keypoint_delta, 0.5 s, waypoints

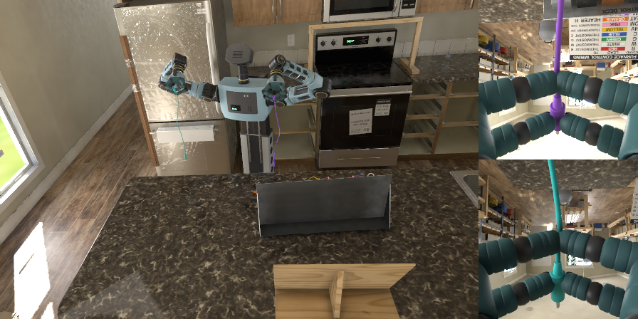R -394 661 1709, -8 58 -81, 100 0 -9, 0, tips 19 -4 108, 19 6 108, -19 9 107, -19 -10 107. L 111 664 1521, -16 57 -81, 98 1 -18, 0, tips 19 4 107, 19 -6 108, -19 -9 108, -19 9 107. Base. Camera 1146, -5 54 84, 100 8 0

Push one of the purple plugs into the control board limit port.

R499500500496500501505500500t500512489i500481480m500482484r500518484 L499500500t500487489i500519482m500518483r500483484 B500504497
